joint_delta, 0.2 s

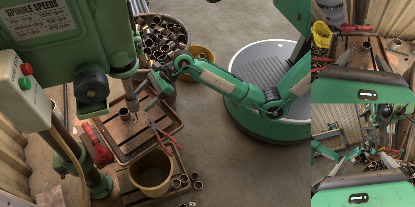R joints 25 32 1 108 -68 77 -45, 552 -212 292, 15 99 -7, 99 -15 -4, 110. L joints 30 4 -25 94 -16 -74 -146, 750 144 83, 81 16 -56, 17 -98 -2, 81. Torso joints 267. Camera 759 709 809, -6 -59 -80, -97 22 -9

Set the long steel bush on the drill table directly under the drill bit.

L516496498450500533510500
